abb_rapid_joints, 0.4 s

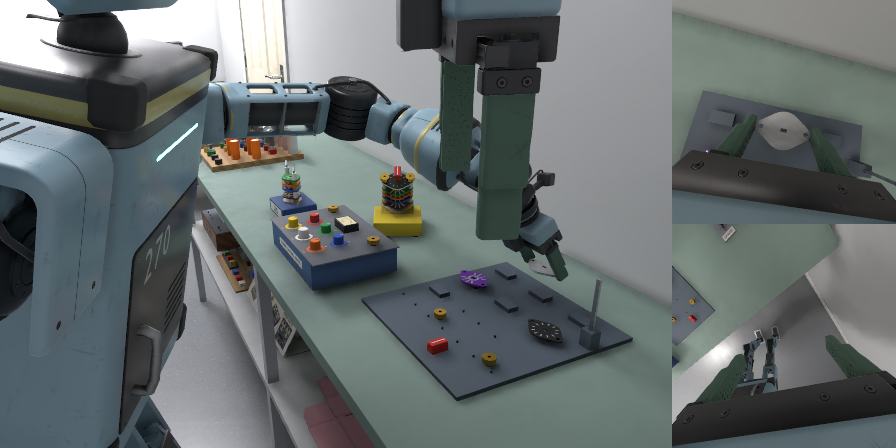R joints -3 139 35 99 137 -90 32, 398 -312 441, 0 0 -100, 0 -100 0, 110. L joints 100 33 -106 71 -118 60 75, 667 293 79, 46 20 -86, 40 -91 1, 74. Torso joints 490. Base. Camera 325 -639 547, -3 93 -37, 100 2 -4
T_ROB_R: MoveAbsJ [-2.6,138.9,34.8,99.2,137.1,-90.3,32.0], vmax, fine, tool0;
T_ROB_R: g_MoveTo 110.0;
T_ROB_L: MoveAbsJ [99.9,32.7,-105.5,70.6,-118.0,60.2,74.6], vmax, fine, tool0;
T_ROB_L: g_MoveTo 73.6;
Set_torso [490.1];
Set_base [0.0,0.0,0.0];

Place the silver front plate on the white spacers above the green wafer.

T_ROB_R: MoveAbsJ [-2.6,139.0,34.8,99.3,137.1,-90.3,32.0], vmax, fine, tool0;
T_ROB_L: MoveAbsJ [106.8,37.3,-102.6,77.7,-114.4,67.8,72.0], vmax, fine, tool0;
T_ROB_L: g_MoveTo 70.2;
Set_base [-0.1,0.0,0.0];
